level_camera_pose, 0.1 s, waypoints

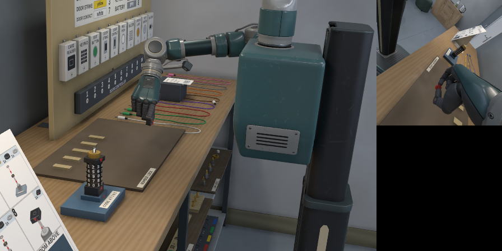R -83 500 1453, -4 100 -1, -10 -1 -100, 3, tips 18 33 106, 18 58 109, 6 45 64, -10 41 56, -22 41 52. Base. Camera 605, 2 32 95, 100 -6 0
R479625613496600499490499400003t500500500i500500500m500500500r500500500l500500500 B500500500

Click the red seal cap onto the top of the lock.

R471616591496600499484498401000t501505497i501493496r499502499l500501499
